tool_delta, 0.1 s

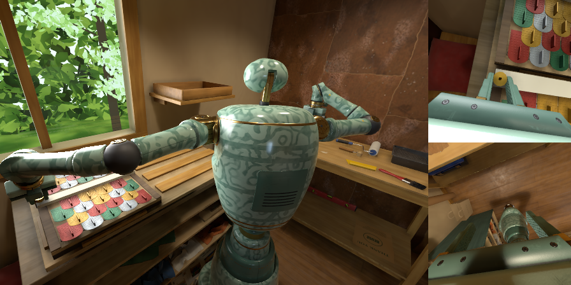R 584 327 1072, -1 100 0, 65 1 -76, 110. L -588 483 538, -35 87 35, 72 0 70, 27. Base. Camera 567, 2 40 92, 100 -6 0

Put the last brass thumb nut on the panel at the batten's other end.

R498500499500500500500 L499499501500500500473 B500500501
